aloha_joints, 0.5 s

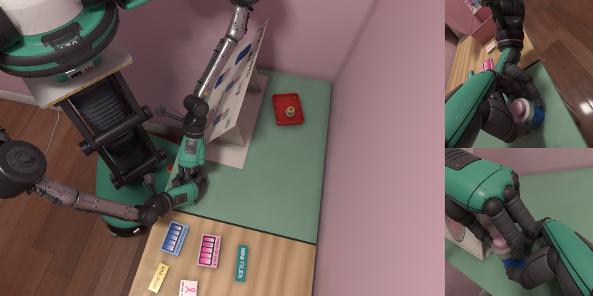R joints 71 6 -137 55 -152 -40 -72, 372 104 19, -62 51 -60, 64 77 0, 31, tips 16 23 124, 25 70 126, 6 69 125, -10 43 56, -22 41 51. L joints 80 54 -123 116 26 -27 54, 365 108 59, -1 -1 -100, -69 73 0, 36, tips 17 -19 124, 24 -69 125, 6 -71 125, -10 -41 57, -21 -41 52. Torso joints 358. Base. Camera 724 -54 939, -35 29 -89, 62 79 2
[1.394, 0.937, -2.145, 2.022, 0.460, -0.469, 0.943, 0.38, 0.017, -0.019, 0.124, 0.024, -0.069, 0.125, 0.006, -0.071, 0.125, -0.010, -0.041, 0.057, -0.021, -0.041, 0.052, 1.235, 0.101, -2.390, 0.957, -2.645, -0.697, -1.251, 0.32, 0.016, 0.023, 0.124, 0.025, 0.070, 0.126, 0.006, 0.069, 0.125, -0.010, 0.043, 0.056, -0.022, 0.041, 0.051, 0.358, 0.000, 0.000, 0.000]

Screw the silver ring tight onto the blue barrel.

[1.179, 0.933, -1.938, 2.103, 0.243, -0.879, 1.396, 0.48, 0.016, -0.013, 0.124, 0.024, -0.076, 0.125, 0.006, -0.077, 0.125, -0.009, -0.040, 0.059, -0.021, -0.040, 0.054, 1.231, 0.101, -2.392, 0.953, -2.647, -0.700, -1.254, 0.17, 0.016, 0.051, 0.115, 0.022, 0.053, 0.120, 0.006, 0.056, 0.121, -0.010, 0.043, 0.056, -0.021, 0.040, 0.052, 0.358, 0.000, 0.000, 0.000]
